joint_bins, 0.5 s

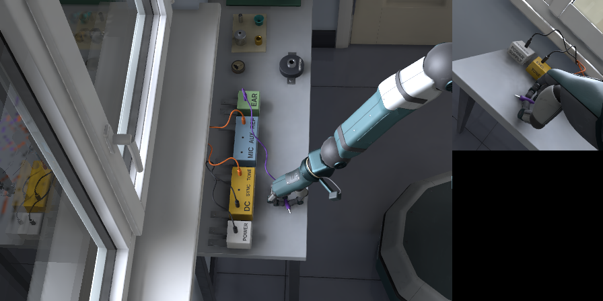R joints -22 29 119 -9 8, 556 218 -4, 2 10 -99, 96 26 5, 1, tips 18 34 106, 18 57 108, 6 44 74. Torso joints 478. Camera 399 1032 1766, 17 -46 -87, -97 -22 -7

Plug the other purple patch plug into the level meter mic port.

128 128 128 128 128 0 129 138 122 130 120 122 128 128 125 128
